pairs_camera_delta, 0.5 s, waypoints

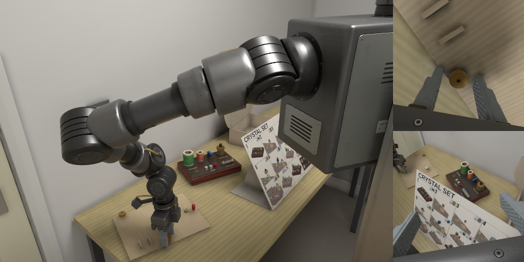R 412 -181 1099, -82 51 24, -8 -54 84, 110. L -91 334 922, 4 91 42, 26 -41 87, 42. Base. Camera 709, -3 -91 -42

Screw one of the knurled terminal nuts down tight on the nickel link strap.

R: position x=+0 y=+0 z=+0 | L: position x=+0 y=+0 z=+0 grip=-26 | base forward=+0 left=+0 turn_left=+0.0
